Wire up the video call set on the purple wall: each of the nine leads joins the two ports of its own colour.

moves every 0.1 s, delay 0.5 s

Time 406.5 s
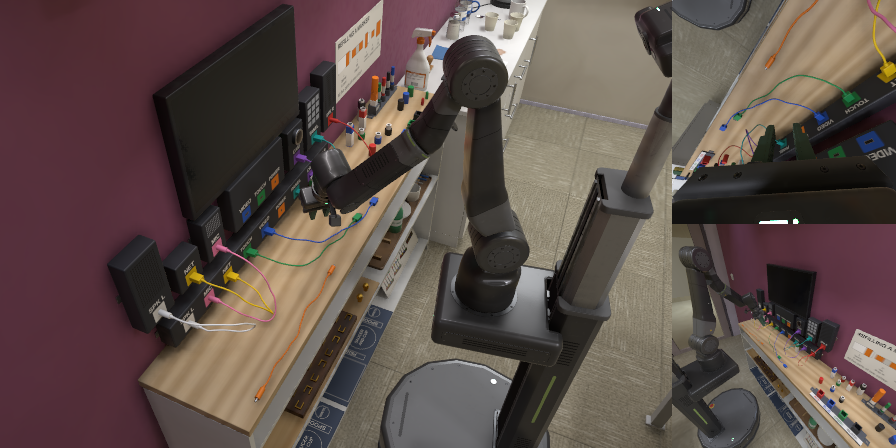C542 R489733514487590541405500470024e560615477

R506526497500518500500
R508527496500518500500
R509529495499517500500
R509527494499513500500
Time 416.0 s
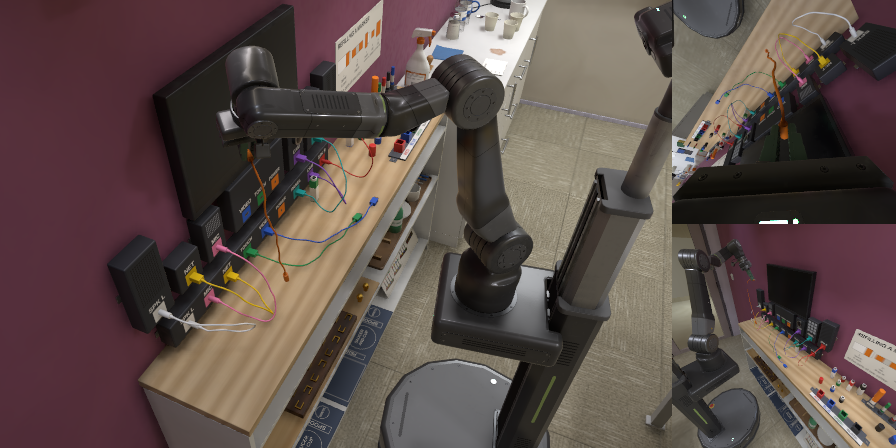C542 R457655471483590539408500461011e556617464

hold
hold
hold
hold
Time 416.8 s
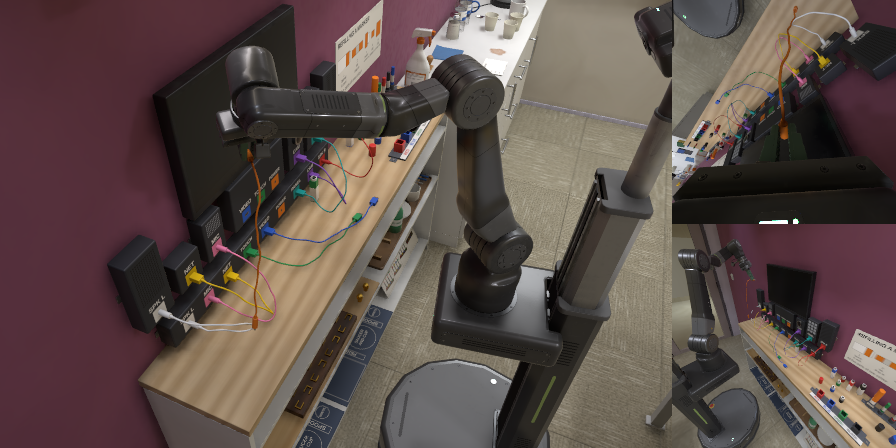C542 R457655471483590539408500461011e556617464

hold
hold
hold
hold
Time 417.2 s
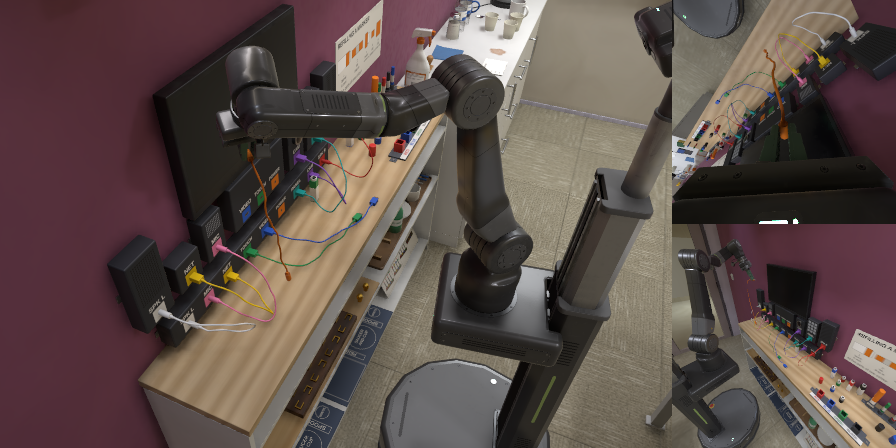C542 R457655471483590539408500461011e556617464

hold
hold
hold
hold
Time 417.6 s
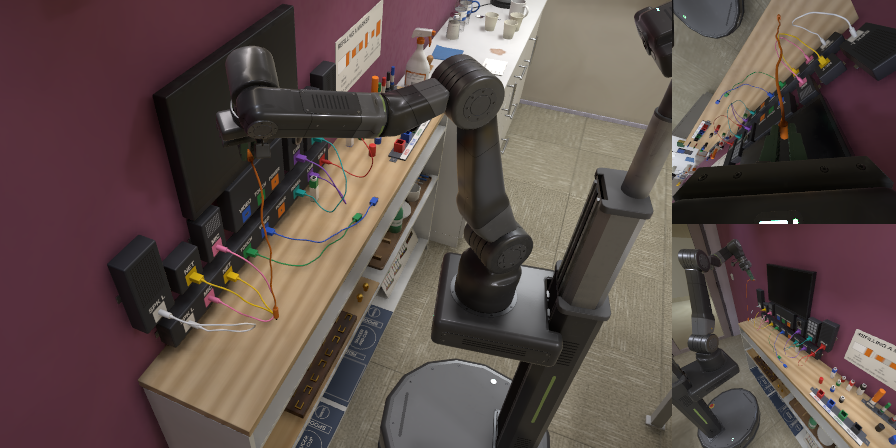C542 R457655471483590539408500461011e556617464

hold
hold
hold
hold
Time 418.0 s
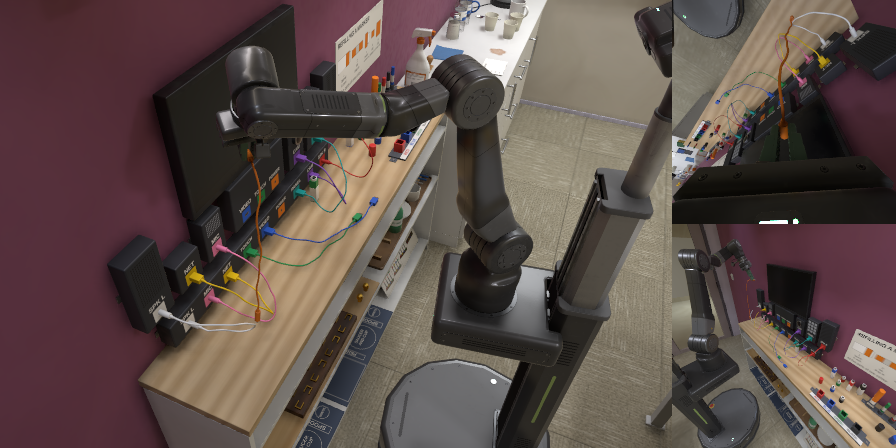C542 R457655471483590539408500461011e556617464

hold
hold
hold
hold
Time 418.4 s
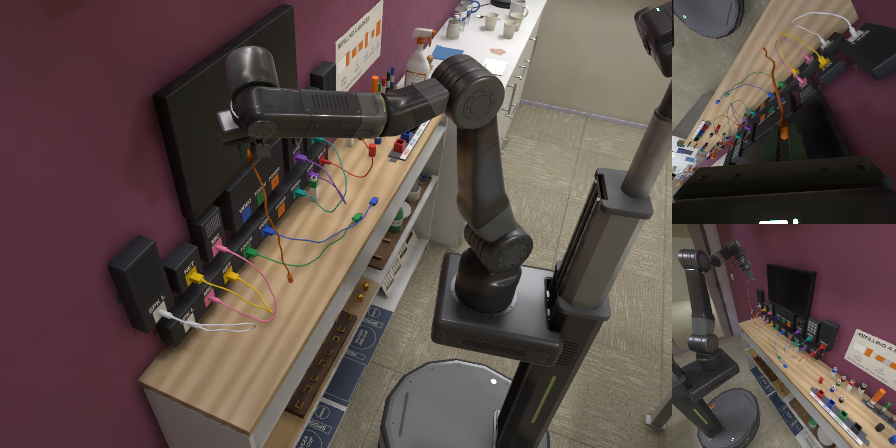C542 R457655471483590539408500461011e556617464

hold
hold
hold
R501502501
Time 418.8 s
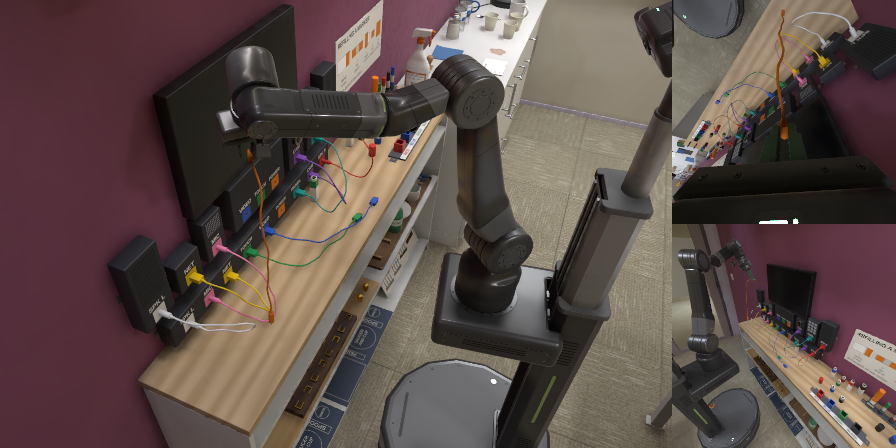C542 R457655471483590539408500461011e556617464

R501506501
R501511501
R502515501499501500500
R503520503
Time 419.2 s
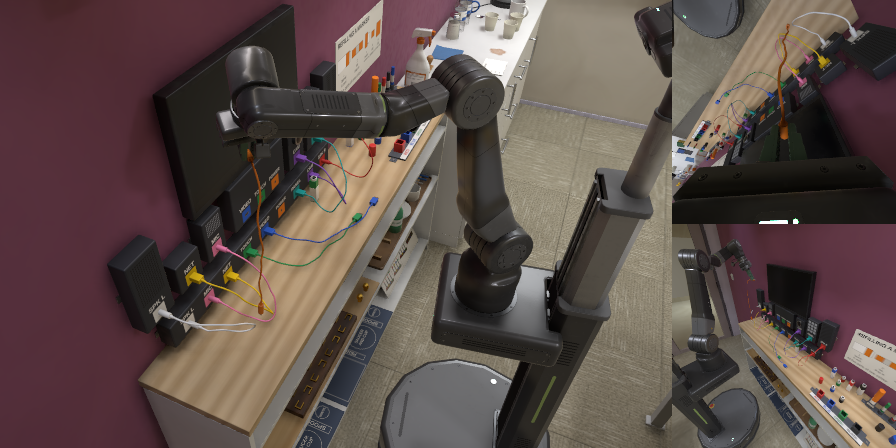C542 R457655471483590539408500461011e556617464

R504524506
R507527511
R510528516
R513530522
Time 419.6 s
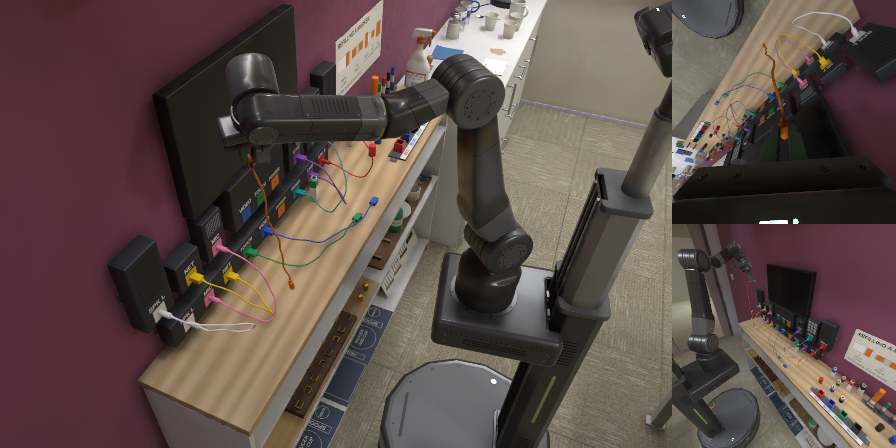C542 R457659471484590539408500462011e556617464

R515531526500501500500
R517529531
R518527536500501500500
R519525541
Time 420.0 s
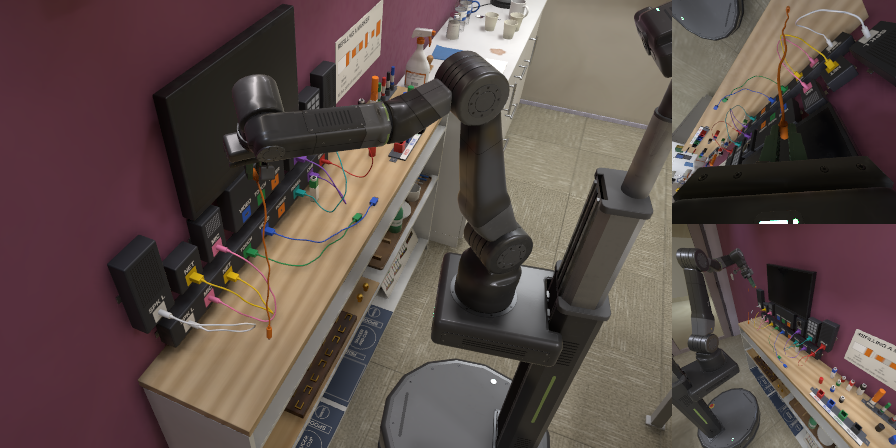C542 R459670474484591539407500462011e558616466

R519524545500501500500
R518523546
R516525546
R513527545
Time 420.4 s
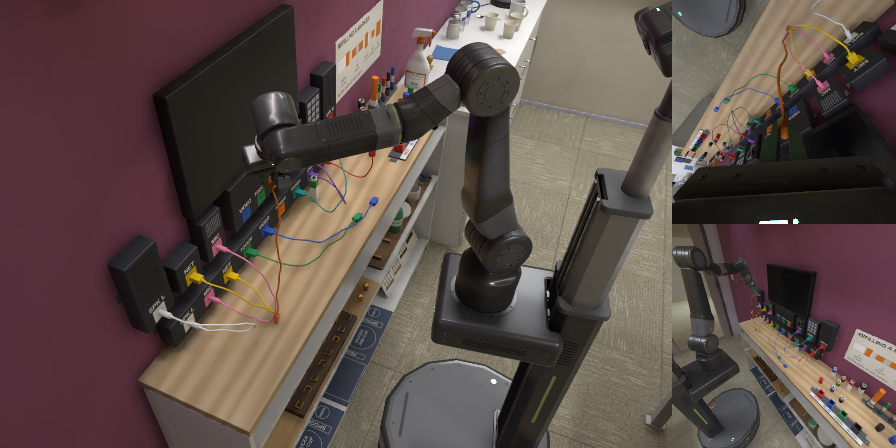C542 R465683486484591539407500463011e563614470

R510530544500499500500
R508534542500497500500
R506536540501496500500
R505538538501494500500
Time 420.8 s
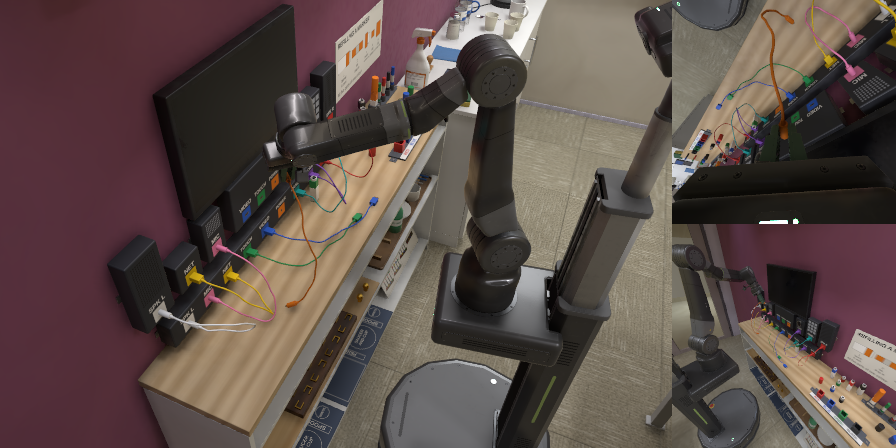C542 R472694505485591539407500464011e568613475

R504540536500492500500
R503542533500490501500
R502542530500488501500
R501541525501486500500
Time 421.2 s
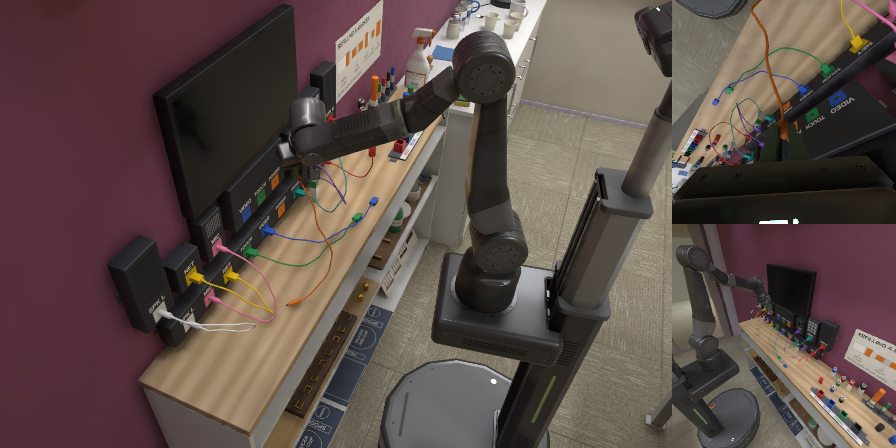C542 R476708524484591538408500462011e566614479

R501540521501485500500
R499538517500483500500
R499536514500483500500
R498534511500483501500
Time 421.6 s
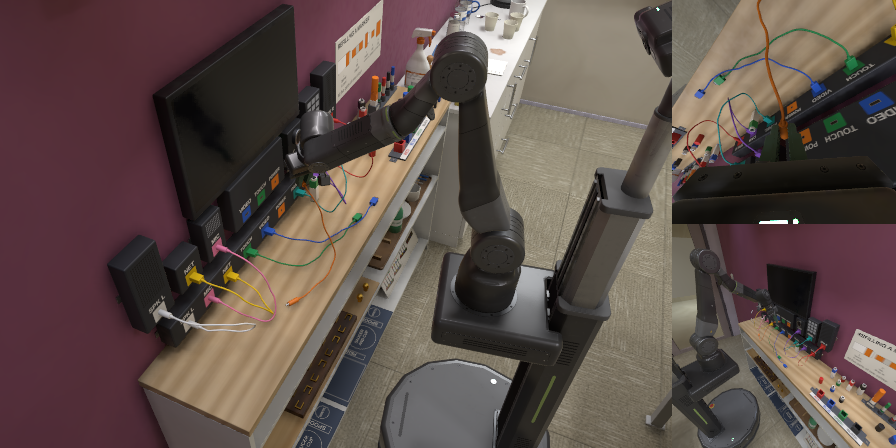C542 R478726539479591536413500450011e557616486

R497532508500484501500
R496528504500486500500
R497524502500487500500
R497519500500489500500
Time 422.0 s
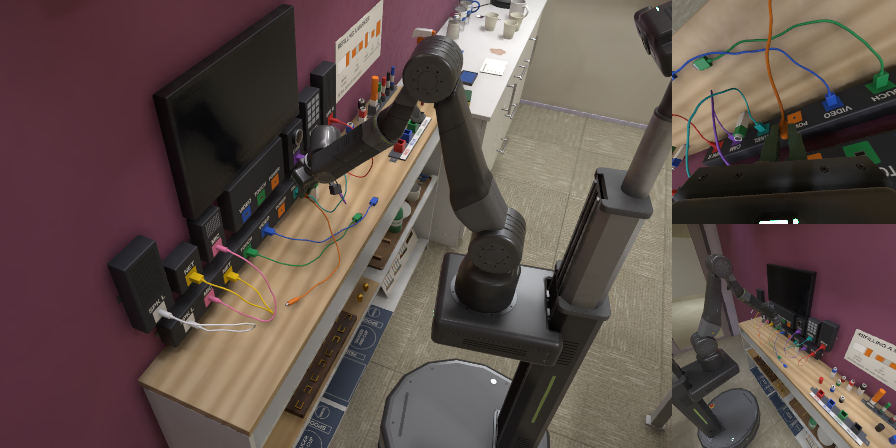C542 R477743548471591530428500431011e547622494

R498516500500491500500
R498513500500493500500
R499510500500495500500
R499507499
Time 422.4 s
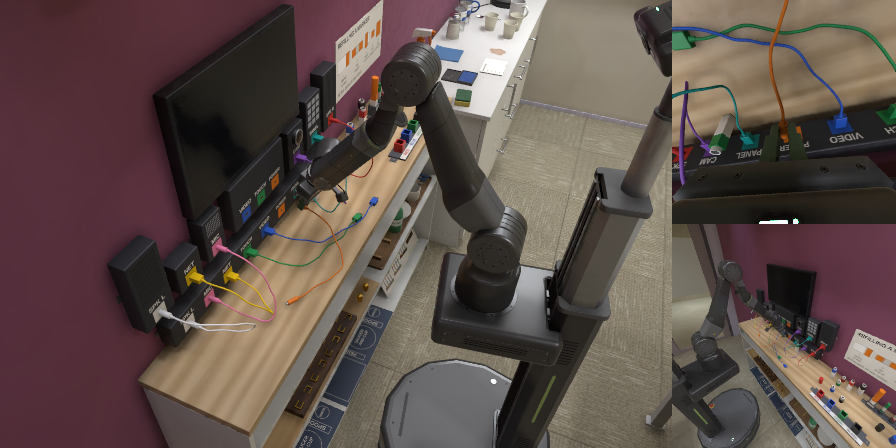C542 R475757551465591523445500417011e538628502

R500504499
R501502499
R501500499
hold
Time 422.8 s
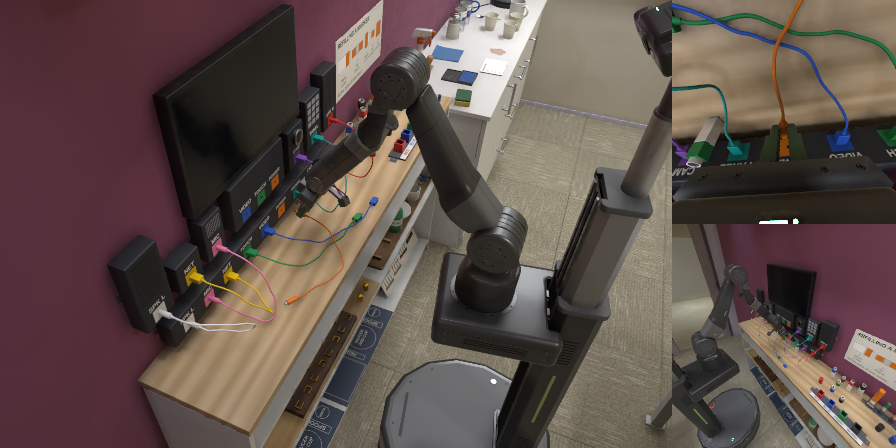C542 R474764552462591518456499410011e533633506

hold
hold
R494499503501499501500
R487498506502499502500
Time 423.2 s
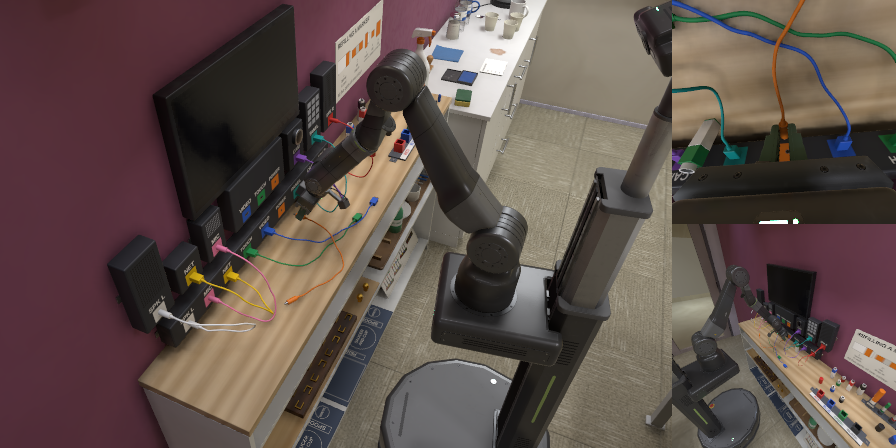C542 R474766552462591518457500410011e531634507

R483498507501499502500
R484498506
R490499505
R495499502
R497499501
R497499501
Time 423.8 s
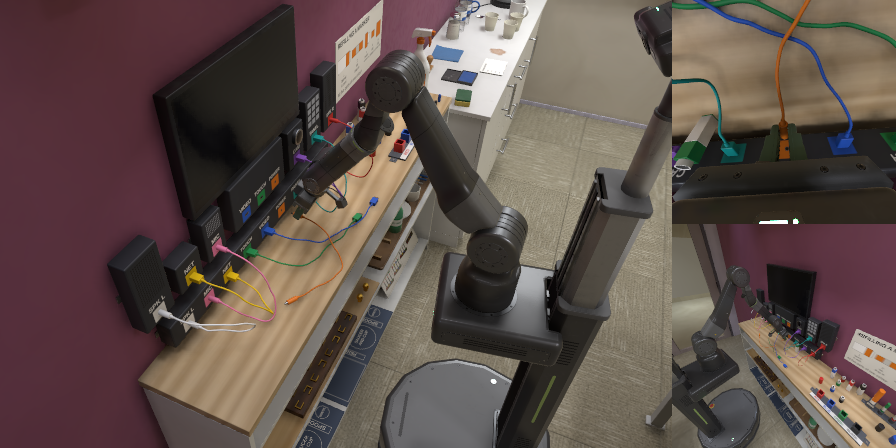C542 R471766553461590519457500409011e530635507

R495499502
R492499504
R487499506
R483500508
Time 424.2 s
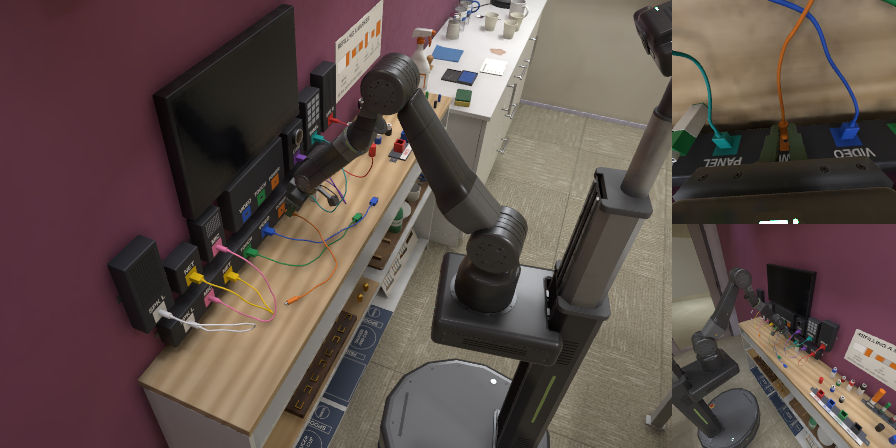C542 R466766555460590518458500409011e528637508

R485500507
R489499505
R493499503
R498499501
